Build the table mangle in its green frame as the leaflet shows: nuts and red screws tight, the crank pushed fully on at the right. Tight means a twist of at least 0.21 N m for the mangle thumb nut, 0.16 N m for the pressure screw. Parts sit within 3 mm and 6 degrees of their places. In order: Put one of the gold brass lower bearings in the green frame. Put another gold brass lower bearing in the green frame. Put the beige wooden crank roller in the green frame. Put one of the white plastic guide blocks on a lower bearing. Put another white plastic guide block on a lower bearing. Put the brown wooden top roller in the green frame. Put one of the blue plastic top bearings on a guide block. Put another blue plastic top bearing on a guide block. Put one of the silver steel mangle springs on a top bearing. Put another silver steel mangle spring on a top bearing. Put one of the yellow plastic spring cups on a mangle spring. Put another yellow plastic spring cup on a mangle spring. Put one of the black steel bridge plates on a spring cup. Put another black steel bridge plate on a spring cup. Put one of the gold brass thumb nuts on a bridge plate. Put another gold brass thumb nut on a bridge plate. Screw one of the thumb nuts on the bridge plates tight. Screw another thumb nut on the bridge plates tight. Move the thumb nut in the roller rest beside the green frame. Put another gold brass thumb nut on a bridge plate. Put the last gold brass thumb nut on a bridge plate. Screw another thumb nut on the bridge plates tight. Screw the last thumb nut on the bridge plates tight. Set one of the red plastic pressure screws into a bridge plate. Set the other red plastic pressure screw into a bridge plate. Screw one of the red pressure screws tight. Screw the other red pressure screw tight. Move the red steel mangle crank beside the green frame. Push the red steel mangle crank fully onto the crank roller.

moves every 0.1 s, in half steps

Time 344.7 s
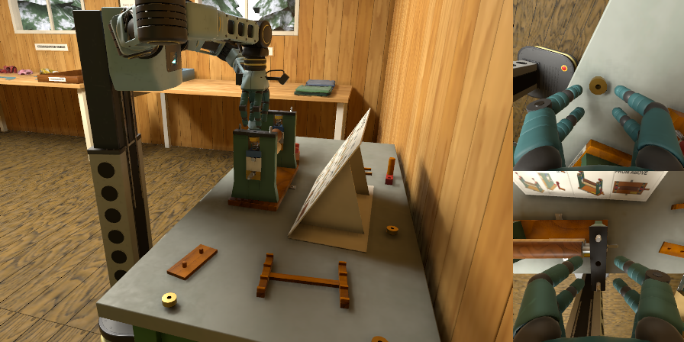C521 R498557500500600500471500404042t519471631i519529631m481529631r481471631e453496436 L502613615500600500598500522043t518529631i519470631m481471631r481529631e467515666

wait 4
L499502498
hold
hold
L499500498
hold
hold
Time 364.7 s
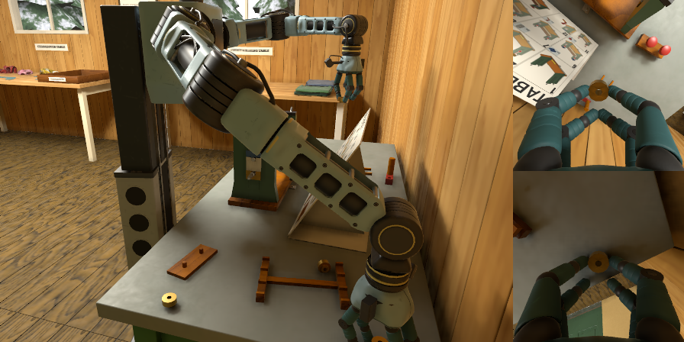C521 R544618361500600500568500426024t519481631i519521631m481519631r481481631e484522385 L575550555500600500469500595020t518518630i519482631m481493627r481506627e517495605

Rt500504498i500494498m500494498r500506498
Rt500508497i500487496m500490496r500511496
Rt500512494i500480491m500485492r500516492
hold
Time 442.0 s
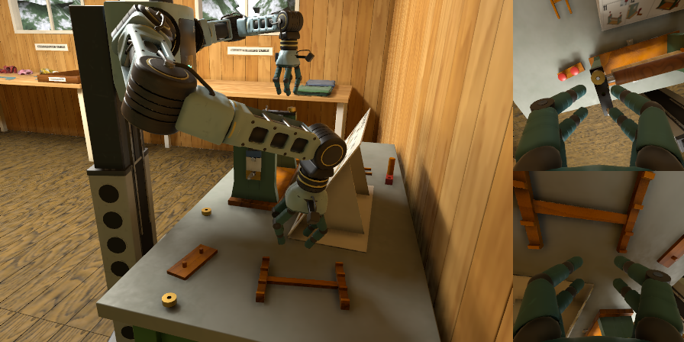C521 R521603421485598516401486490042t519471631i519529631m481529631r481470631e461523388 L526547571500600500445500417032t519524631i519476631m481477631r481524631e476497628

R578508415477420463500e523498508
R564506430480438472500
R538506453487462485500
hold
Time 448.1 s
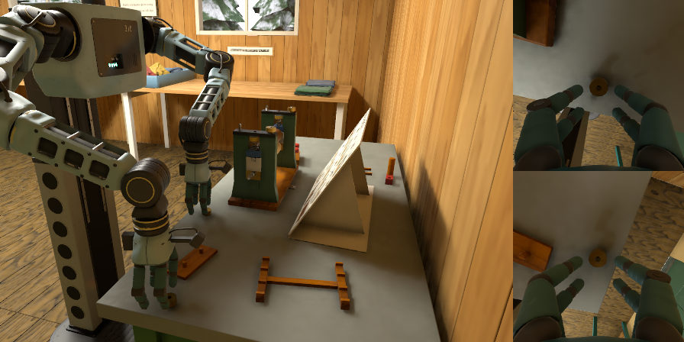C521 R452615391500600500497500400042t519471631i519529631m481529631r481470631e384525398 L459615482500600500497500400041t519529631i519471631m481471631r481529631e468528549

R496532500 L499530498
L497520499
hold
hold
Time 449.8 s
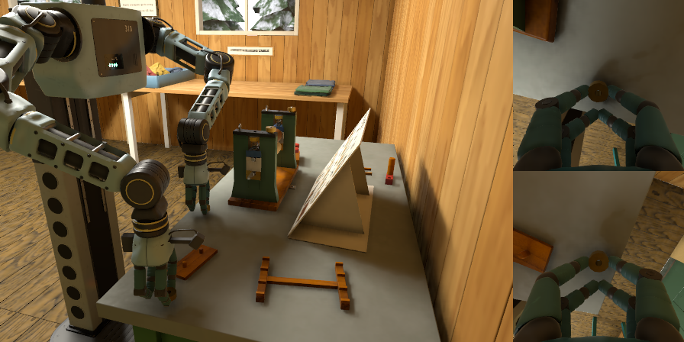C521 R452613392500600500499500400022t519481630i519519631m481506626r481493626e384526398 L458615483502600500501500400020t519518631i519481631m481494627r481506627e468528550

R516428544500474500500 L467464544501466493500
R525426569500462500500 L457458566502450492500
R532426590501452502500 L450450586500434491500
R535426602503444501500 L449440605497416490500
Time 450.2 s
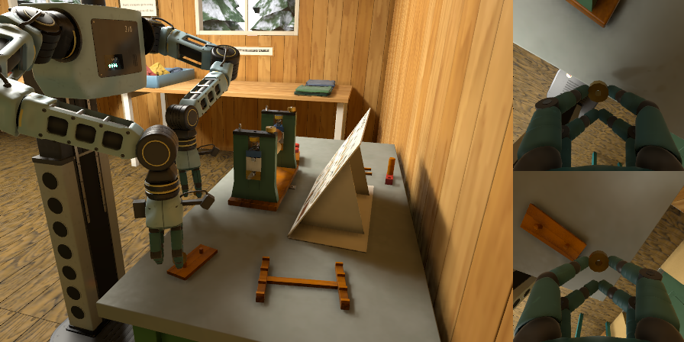C521 R457601404500600500521500402022t519481630i519519631m481506626r481493626e383522397 L451607495506600500531498405020t519518631i519481631m481494627r481506627e473524557

R538428607502438499500 L457432616495404491500
R540428611500434500500 L475428618491396496500
R540430611500432500500e560496512 L498430614487394501500
R540432611500430500500 L526432607482396505500
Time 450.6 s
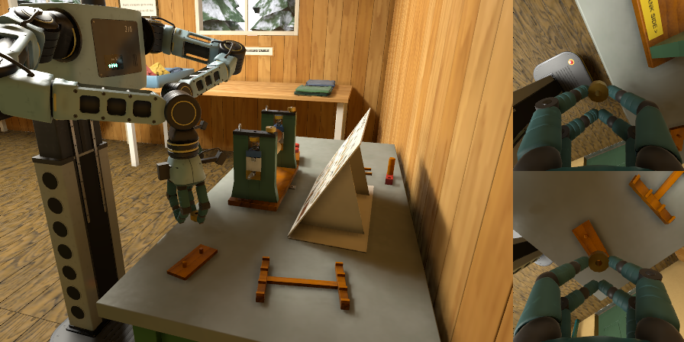C521 R464588423500600500556500417022t519481630i519519631m481506626r481493626e390522398 L448595514509600498578491439020t519518631i519481631m481494627r481506627e477520576

R540434611502428499500 L552436600480396509500
R538434612502428499500 L575440593477398513500
R538432612500426500500 L595440587476398514500
R537432610500426500500 L608440581477398513500
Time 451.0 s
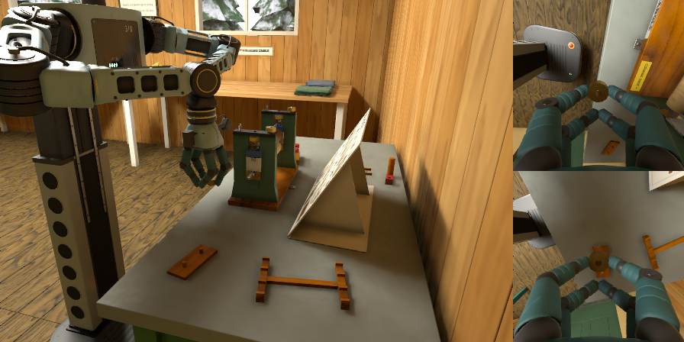C521 R471577442500600500586500448022t519481630i519519631m481506626r481493626e401521402 L461585530506599488600493495020t519518631i519481631m481494627r481506627e471515605

R539432609500426500500 L613436579479396512500e418458631
R539434609502426499500 L609432576482396513500e420458607
R539434609502428499500 L600424575486396512500e428460584
R537434610502430499500 L586416575492396514500
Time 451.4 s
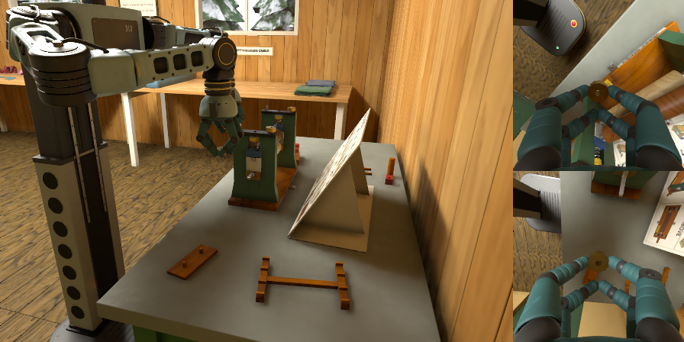C521 R478565461500600501599500489022t519481630i519519631m481506626r481493626e416519410 L479573543508598481585503553020t519518631i519481631m481494627r481506627e459508624

R538432612500432500500 L574410578497396515500
R538432612500434500500 L567410577505396520500
R538434612500436500500 L565412578509398525500
R538438612502440499500e573450597 L571422577515400526500
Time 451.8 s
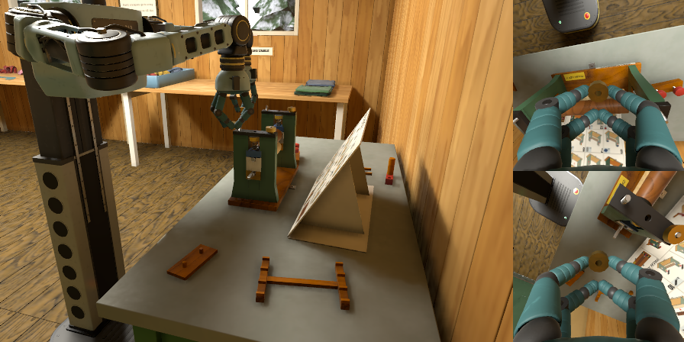C521 R484555478499600500597501523022t519481630i519519631m481506626r481493626e430514423 L490559555507599486545510589020t519518631i519481631m481494627r481506627e452504630

R539444609501444497500e567440602 L579434579517400527500
R533458596501454497500 L590456582518400520500e518486483
R525476578501466497500 L595476582516402512500e515490487
R514506549502478499500 L583496570514418504500e509494492
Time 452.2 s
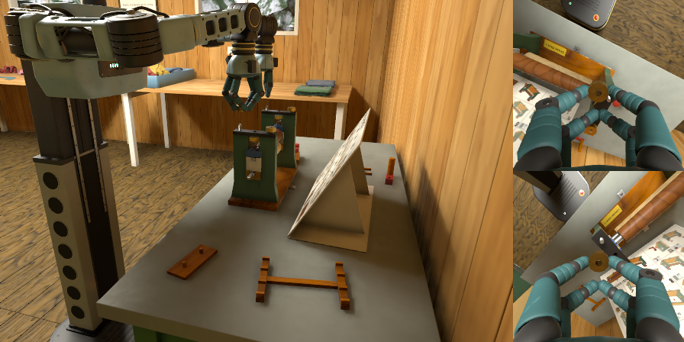C521 R490547495499600500586501550022t519481630i519519631m481506626r481493626e439505437 L505550570498600496487504599020t519518631i519481631m481494627r481506627e455501627

R505528525502486499500 L562512552510438497500e504500495
R499530507 L536514530507464496500
R497518499
hold
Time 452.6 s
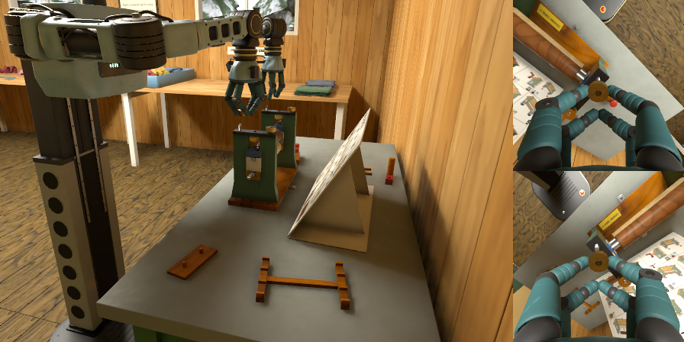C521 R491551498499600500583500556022t519481630i519519631m481506626r481493626e440507440 L513552577499600499460500592020t519518631i519481631m481494627r481506627e456501626

hold
hold
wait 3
R495500496
L495498496
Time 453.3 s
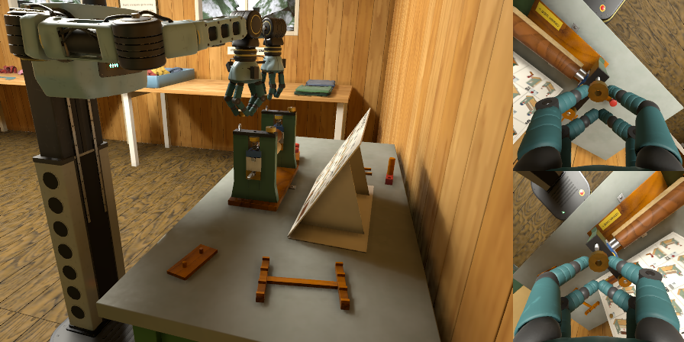C521 R491551498500600501583500555022t519481630i519519631m481506626r481493626e440507440 L513552577500600500460500592020t519518631i519481631m481494627r481506627e456501626

hold
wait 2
L497500499
R496500500
R490506503 L497504499
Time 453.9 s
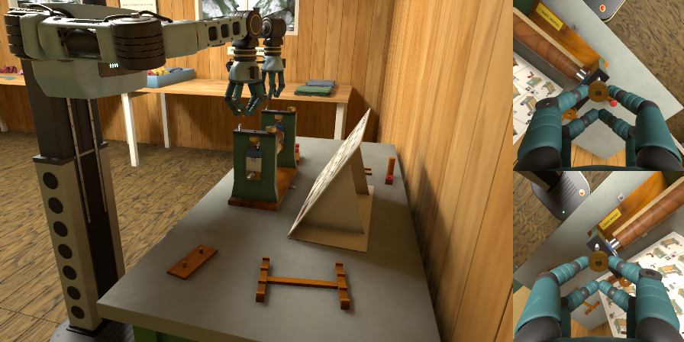C521 R491551498500600501583500555022t519481630i519519631m481506626r481493626e440507440 L513552577500600500460500592020t519518631i519481631m481494627r481506627e456501626

R485510506 L496506497
R487510505 L496506497
Ri500479491
hold
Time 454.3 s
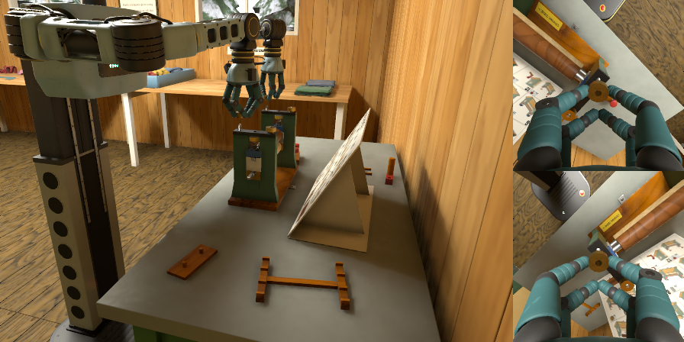C521 R490553499500600501583500555022t519481630i519519631m481506626r481493626e440507439 L513553577500600500460500592020t519518631i519481631m481494627r481506627e456501626

hold
R496508497 L496506497
R496514497 L496514497
R496520497 L496520497i500521491
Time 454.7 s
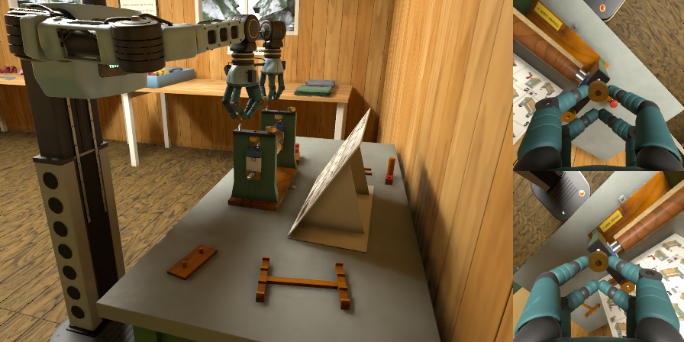C521 R490554499500600501583500555022t519481630i519519631m481506626r481493626e439508439 L513554577500600500460500592020t519518631i519481631m481494627r481506627e456502626

R496522497 L497520499
R496524497 L497520499
R496522497 L497520499
hold
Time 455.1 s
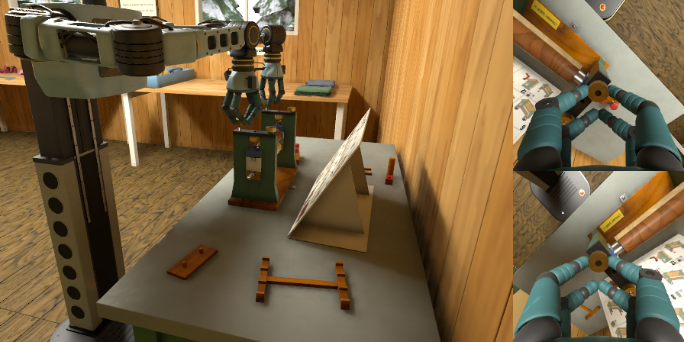C521 R490558499499600501583500555022t519481630i519519631m481506626r481493626e439510439 L513558577500600500460500592020t519518631i519481631m481494627r481506627e456503627

R497506499
hold
L496500497
hold
R496500497
R496504497 L496502497
R496508497 L497508499
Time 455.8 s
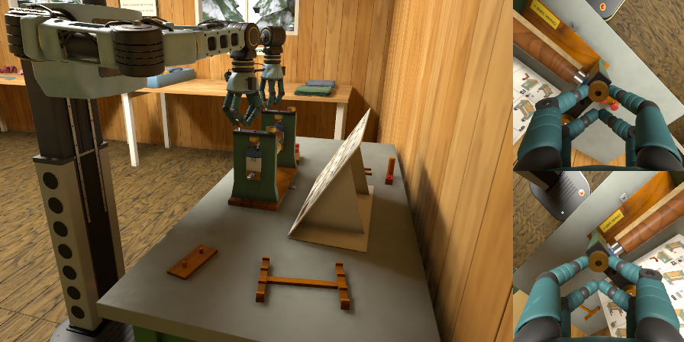C521 R490558499500600501583500555022t519481630i519519631m481506626r481493626e439510439 L513558577500600500460500592020t519518631i519481631m481494627r481506627e456503627

R496514497 L497512499
R496516497 L497514499
R491514496502526499500 L499512494500526500500
R485508494502572499500 L499508487500574500500
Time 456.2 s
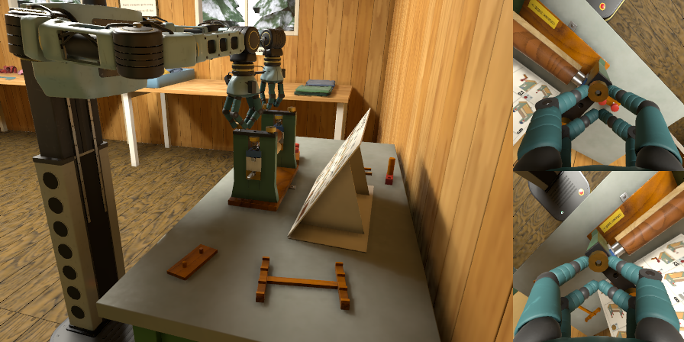C521 R490560499500600501584500555022t519481630i519519631m481506626r481493626e439511439 L513560577500600500461500592020t519518631i519481631m481494627r481506627e456503626

R478504494502616499500 L498504480500618500500
R472504495500640500500e498518501 L496504477500642500500
R470504501500650500500 L492502477500650500500
R472504507501652502500 L487502477500652500500e504498500
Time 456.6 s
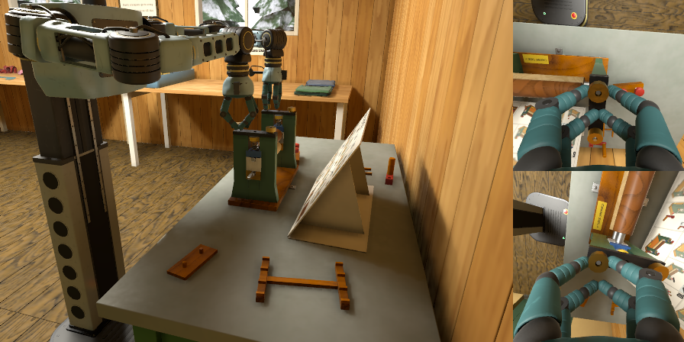C521 R486561499501600501599499483021t518482630i519519631m481506626r481493626e438513436 L513561573499600500534500594020t519518631i519482631m481494627r481506627e458504625

R474504510501652502500 L482502480499652498500e498498501
R478504515501650502500 L480502484499652498500e496498505
R483504519501650502500 L477504488500652500500e492500509
R487502521501650502500 L475504493500652500500e490502510
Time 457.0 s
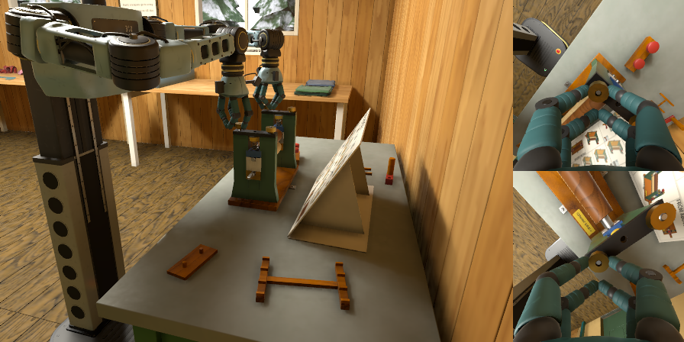C521 R483561501501600501550500413021t518482630i519519631m481506626r481493626e438516437 L511561571500600500594500533020t519518631i519482631m481494627r481506627e458503625

R492502523501652502500 L474504499500652500500e486502515
R498504524501652502500 L474504503500652500500e480502518
R502504524500652500500 L475502509500652500500e480502521
R507502521500650500500 L479502512500652500500e479502519
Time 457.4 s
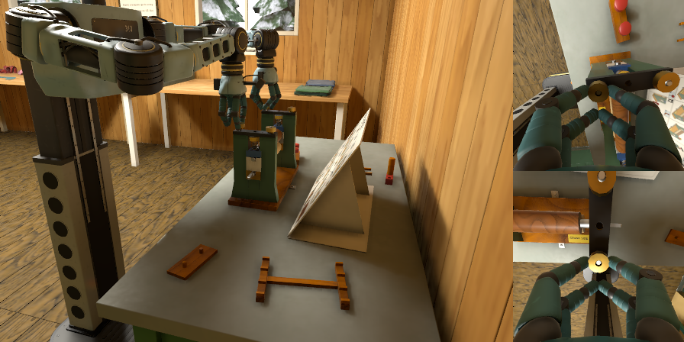C521 R483561505501600500464500407021t518482630i519519631m481506626r481493626e439518441 L507561571500600501585500448020t519518631i519482631m481494627r481506627e456503627

R513502518500650500500e513496539 L481502515501652502500e477500520
R517502513501650502500e512492537 L486502520501652502500
R518502508502650499500 L491504521501652502500
R521502504502650499500 L496504521498652501500
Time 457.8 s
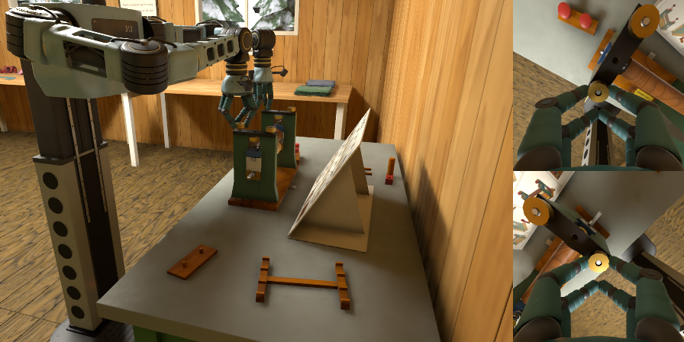C521 R486561508500600500405500468021t518482630i519519630m481506626r481493626e440518446 L505561574501600501513501401020t519518631i519482631m481494627r481506627e453503629

R520504498502650499500 L500502521498652501500
R519504494500650500500 L506502519500652500500
R518502487500652500500 L510502517501652502500
R516502484500650500500e503502517 L514502513503652501500
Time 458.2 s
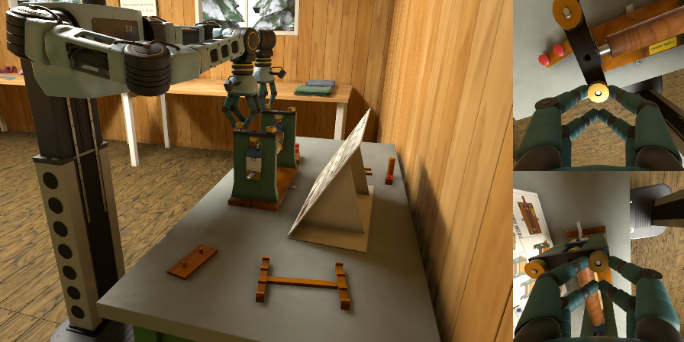C521 R489561507500600499410500543021t518481630i519519630m481506626r481493626e440520448 L505561577501600500440501420020t519518631i519481631m481494627r481506627e451504630

R512502480502650499500e502500508 L517502509501652502500
R507502475502650499500e501500502 L519502505500652500500
R501502474502652499500 L521502500500652500500
R497502474502652499500 L520504495500652500500
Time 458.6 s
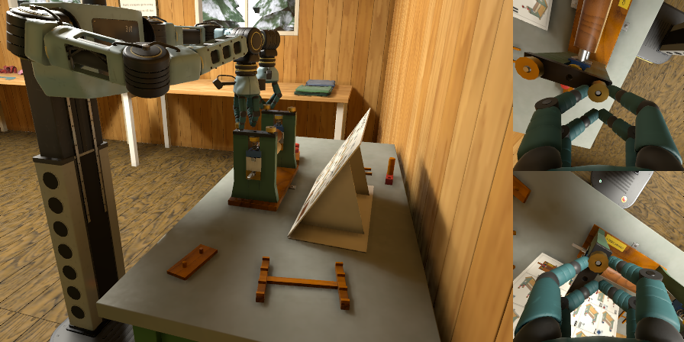C521 R492561504500600500487500599021t518481630i519519630m481506626r481493626e440520447 L509561579500600500400500507020t519518631i519481631m481494627r481506627e453504630

R494504478502624499500 L515502494502626499500
R494502485500576500500 L508502493502580499500
R496502493501534502500
hold
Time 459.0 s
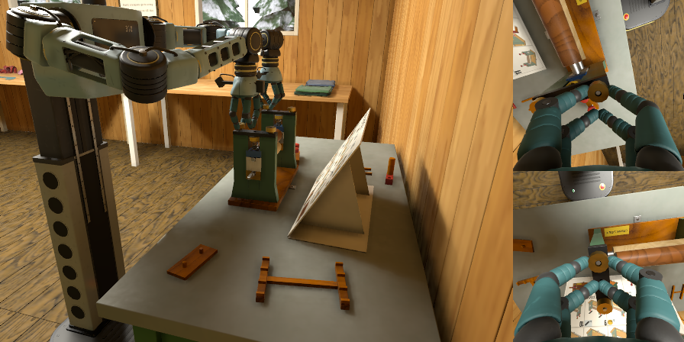C521 R491561501500600501541500591021t518481630i519519630m481506626r481493626e439522445 L512561579501600500419500559020t519518631i519481631m481494627r481506627e454504628

R496502497500502500500
hold
hold
L497500499
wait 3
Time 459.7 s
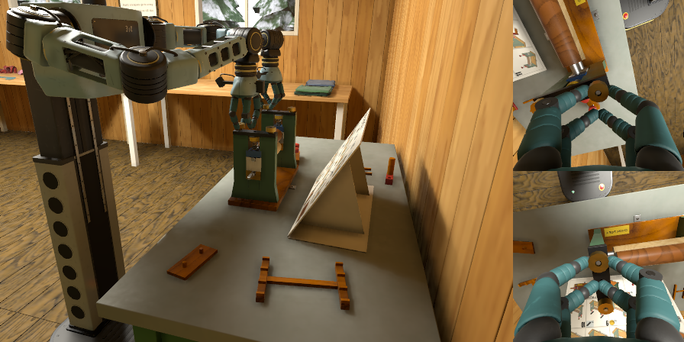C521 R491561501499600501541500591021t518481630i519519630m481506626r481493626e439522445 L512561579501600500420500560020t519518631i519481631m481494627r481506627e454504628

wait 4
Rt500511497i499481493 Lt500489496m500505497r500495497
R497502499500498500500t500505499i499491497m500498499r500502499 L497502499500498500500t500494499i500510497m500502499r500498499
R497502499500488500500t500499500i500501500m500501500r500499500 L496504500500488500500t500501500i500499500m500499500r500501500
R499502507500448500500t500498500i500502500m500502500r500498500 L489504501500448500500t500502500i500497500m500497500r500503500
R499502514499406498500t500496500i500504500m500504501r500496501 L483502503500406500500t500504500i500496500m500495501r500505501
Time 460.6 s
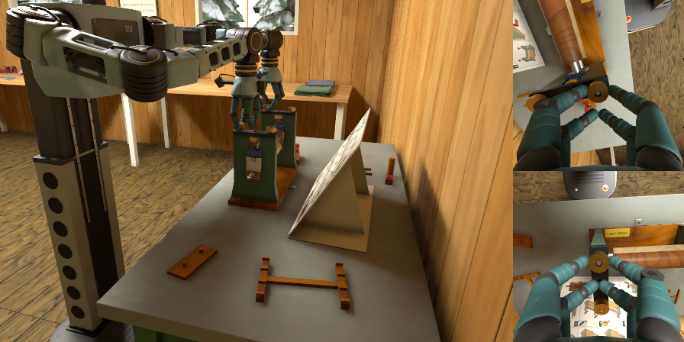C521 R492561502499600500526500596026t518479631i519521631m481508626r481492626e439522446 L511561579500600500411500546025t519520631i519479631m481492627r481508627e454504628

R497502520499374498500t500496500m500504501r500496501 L479500503500374500500t500507500i500494500m500488502r500511502
R496500521501362497500 L475498500500362500500t500507500i500494500m500487503r500513503
R490498519500360500500t500499500m500508502r500492502 L475498496500358500500t500503500i500498500m500488503r500512503
R487498517500360500500m500510503r500490503 L476498490500358500500m500492502
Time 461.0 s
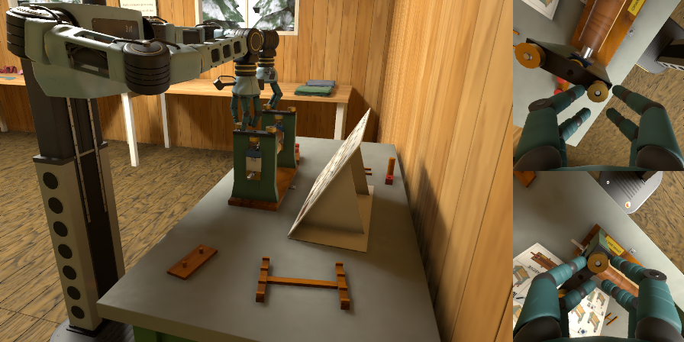C521 R491561505500600500459500591031t518476631i519523631m481512627r481488627e440519447 L508561579500600500402500479036t519526631i519474631m481481630r481519629e452505630

R481498515500358500500m500511503r500489503 L479498487500358500500i500502500r500505501
R479500512500358500500t500499500i500501500m500509502 L481500483500358500500t500499500m500497501r500503501
R477500508500358500500m500506502r500495502 L485500481500356500500e499496503
R474500503500358500500r500497501 L487498477500356500500e502496499
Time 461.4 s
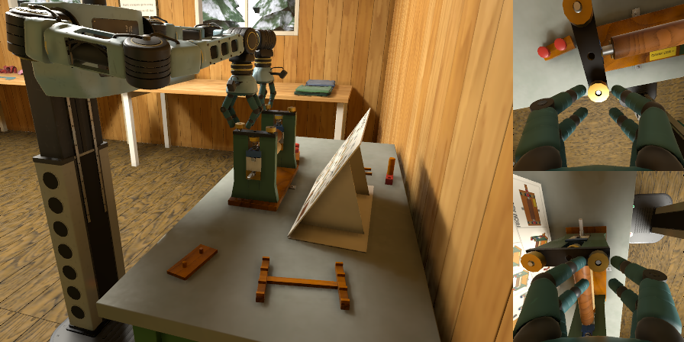C521 R488561508500600499402500521032t518476631i519524631m481523631r481478630e441516447 L505561577500600500460500408033t519525631i519475631m481476631r481524631e452505630

R474500499500358500500r500498501 L493498476500356500500e505494497
R474498494502358499500 L498498476500358500500
R476498490502360499500r500499500 L501498477500358500500
R478500485500360500500e497498490 L506500478502358499500
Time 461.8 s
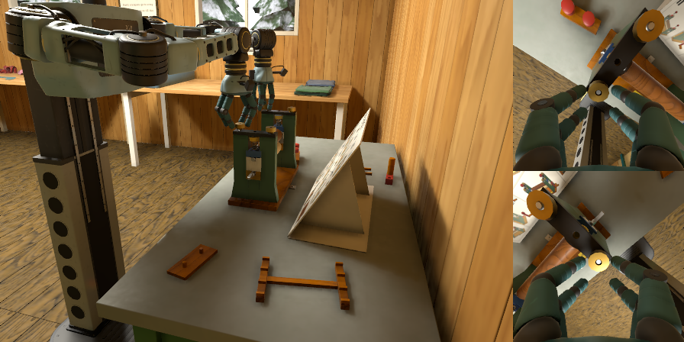C521 R484561507501600500418501442033t518475631i519524631m481524631r481476631e440514443 L505561573500600500541500409033t519525631i519476631m481476631r481524631e454504629

R480500481500358500500 L509500479502358499500
R485500478500358500500 L513500483502358499500
R489500476500358500500 L515498487499358498500
R493500476500358500500 L518498492499356498500
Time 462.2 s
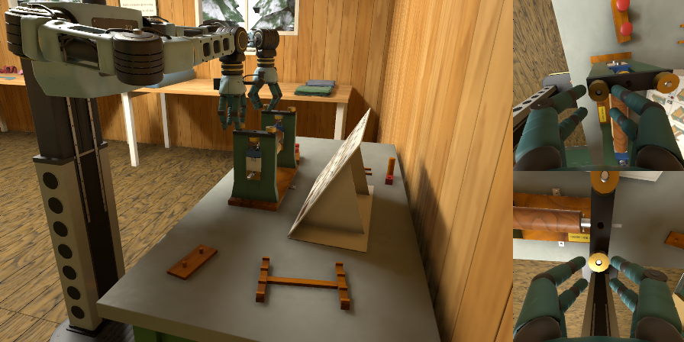C521 R483561504500600500478501403033t518475631i519524631m481524631r481476631e439514439 L507561571500600501591500459033t519525631i519476631m481476631r481524631e457505626

R498498476499358498500 L520498495499356498500
R502500476499358498500 L521498500500356500500e505496497
R508500477500360500500 L519498505500358500500
R512500480498360501500 L517500509502358499500
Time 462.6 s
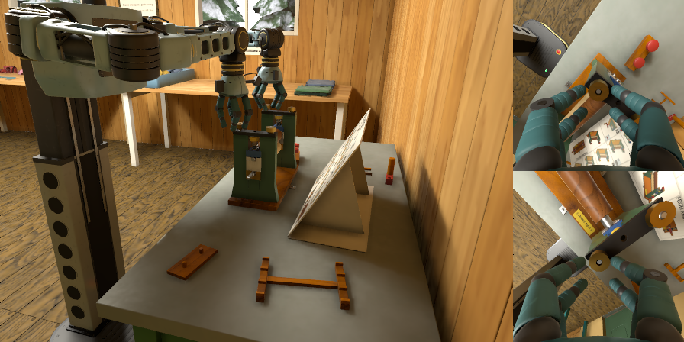C521 R483560500500600501565500424033t518475631i519524631m481524631r481476631e438512436 L511560571500600500586500550033t519525631i519476631m481476631r481524631e458505625

R516500484498358501500 L514500513502358499500
R516500488499358498500 L511500515502358499500
R519500494499358498500 L506500519499358498500
R519500496499358498500 L502500520499358498500
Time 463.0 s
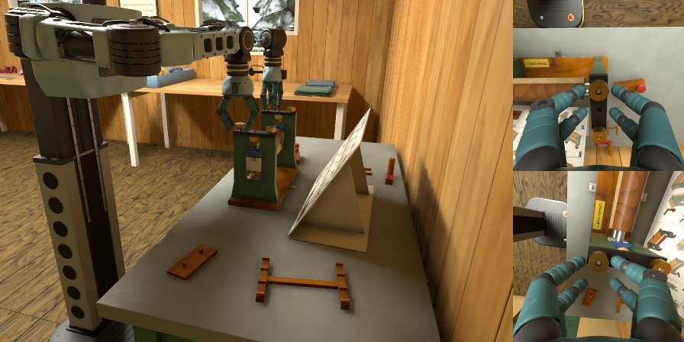C521 R487560499500600500599500487033t518475631i519524631m481524631r481476631e438510437 L514560573500600500531500595033t519525631i519476631m481476631r481524631e458505625

R520500503500358500500 L496500521499358498500
R517500506500366500500 L493500520500366500500e486496515
R510500506500404500500 L493500513500404500500
L497500506500448500500
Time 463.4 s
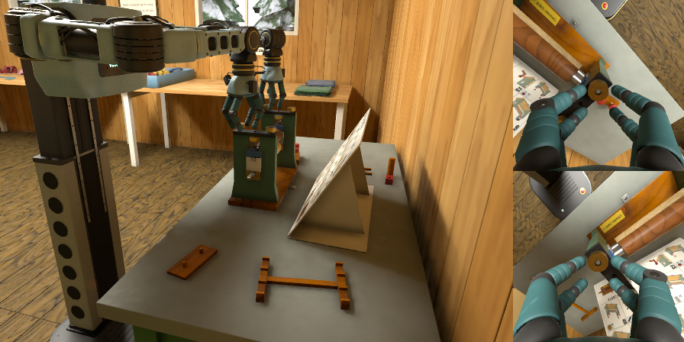C521 R490560500500600500579500562033t518475631i519524631m481524631r481476631e439508439 L513560577500600500453500588033t519525631i519476631m481476631r481524631e456505627

L496500500
hold
hold
hold
R496502497500502500500t500511500i500490500m500495500r500510500 L497500499500504500500t500489500i500510500m500505500r500490500
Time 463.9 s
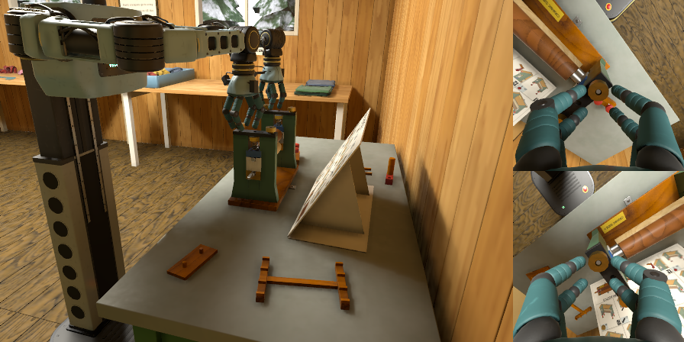C521 R490560500500600500576500565033t518475631i519524631m481524631r481476631e440508440 L513560577500600500449500586033t519525631i519476631m481476631r481524631e456504627

R496502497500504500500 L499500498500506500500
R496502497500508500500t500507500m500495500r500505500 L498500497500508500500t500495500i500505500m500505500r500495500
R496500497502508499500t500498500i500501500m500494500r500505500 L498500497500508500500t500501499i500499499m500505500r500495500
R496502497500510500500m500495500 L498500497500508500500m500505500
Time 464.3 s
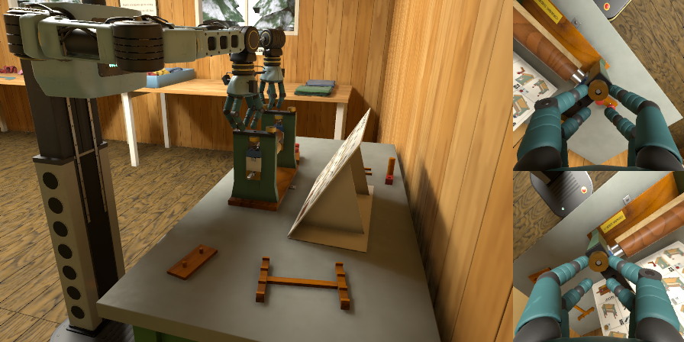C521 R490560500500600500579500562025t518479632i519521632m481518631r481484631e439508439 L513560577500600500453500588026t519520631i519478632m481482631r481516631e456505627

R495502496500516500500t500505499i500494498m500496499r500504499 L500500496500516500500t500497499i500503499m500501500r500499500
R488502495500556500500t500513496i500484495m500488495r500512495 L500500488500556500500t500491498i500513497m500508497r500492497
R482500492500600500500t500518494i500475491m500481491r500519491 L501500481500600500500t500485495i500522492m500516492r500484492
R477500492502634499500t500518493i500474489m500480490r500520490 L498500476500634500500t500482493i500527489m500522489r500478489
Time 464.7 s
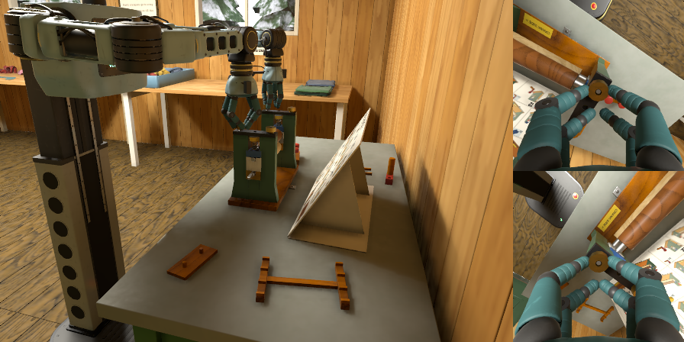C521 R489560499500600500592500539022t518481631i519519631m481508628r481494628e439508438 L514560576500600500478500598021t519518631i519481631m481488629r481509629e457505626

R475500496502646499500t501518493i500473488e500512500 L494500473500648500500i500525489m500517492r500483491
R473500501502650499500i500474488m500488494r500512494e500516504 L488498475500652500500m500512494r500488494e504496500
R473500506501652502500 L485498477500652500500
R476500511501652502500t500518493 L480500481500652500500
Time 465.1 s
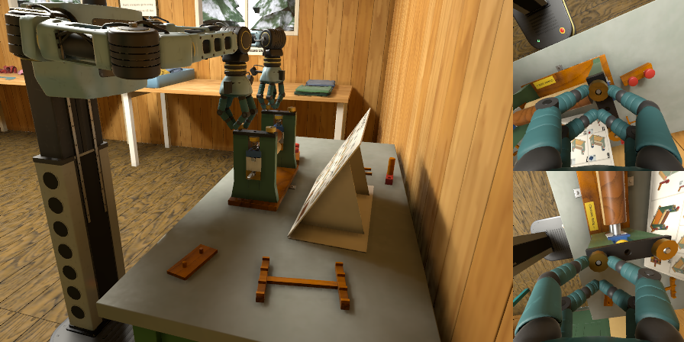C521 R485560499500600500584500445021t519482631i519519631m481507627r481496627e438511436 L512560572500600500569500572020t519518631i519482631m481493627r481505627e458505624

R479500516501652502500 L475500484500652500500
R483500519500650500500 L474500490500652500500
R488500520500652500500 L472500495500652500500
R494500522502652499500 L472498500500652500500
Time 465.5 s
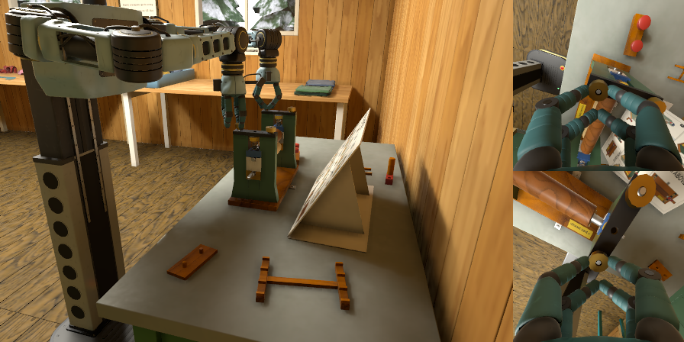C521 R483561503500600500511500401021t519482631i519519631m481507627r481496627e438512438 L509561570500600500600500492020t519518631i519482631m481493627r481505627e458505625

R498500522502652499500 L473498506500652500500e480496521
R503500521502650499500 L476500511500652500500e478492522
R506500519500650500500 L478500515500652500500
R512500516500652500500 L483500519500652500500
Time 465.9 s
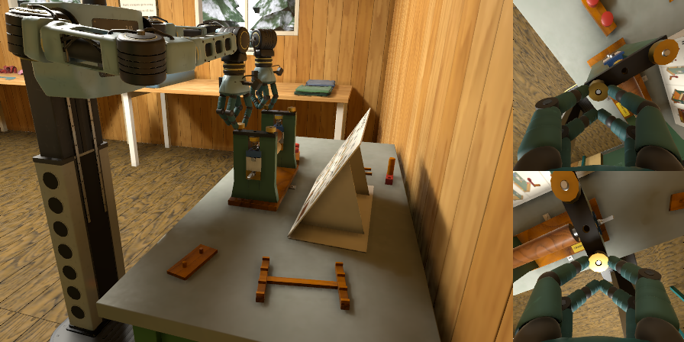C521 R484561506500600500430500429021t519482631i519519631m481507627r481496627e440514441 L505561572500600500556500417020t519518631i519482631m481493627r481505627e455504628

R516500512502652499500 L487498521500652500500
R518500508502652499500 L492498523500652500500
R520500503502650499500e506516536 L498500522500652500500
R519500496500652500500e504516532 L503500521500652500500
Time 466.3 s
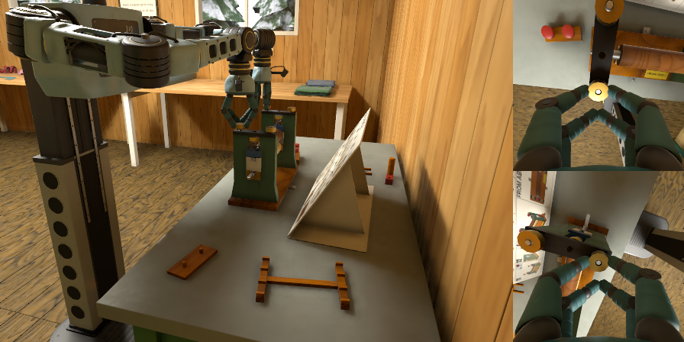C521 R488561508500600500400500509021t519482631i519519631m481507627r481496627e440515445 L505561576500600500471500404020t519518631i519481631m481493627r481505627e452504630

R518500492500652500500e504512528 L509500520500652500500
R516500488500652500500 L513498515502652499500
R513500483502650499500 L517498513502652499500
R509500479502650499500 L520500507500652500500
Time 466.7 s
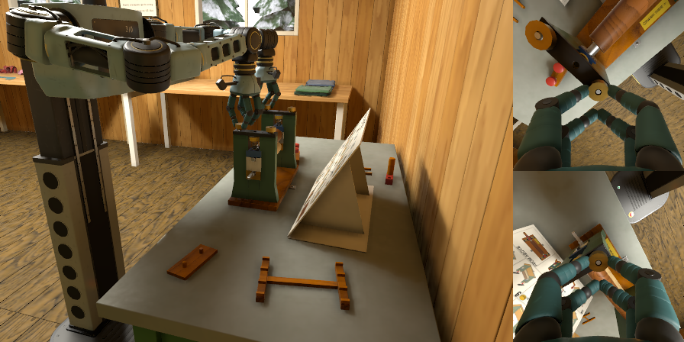C521 R491561506500600500444500583021t519482631i519519631m481507627r481496627e440518447 L507561579500600500407500462020t519518631i519482631m481493627r481505627e451505630

R505500476502652499500 L522500502500654500500e509498495
R501500477500652500500 L521500497500654500500e511496491
R496500477500644500500 L519498494500644500500e511494491
R495500482500602500500 L512498493500602500500
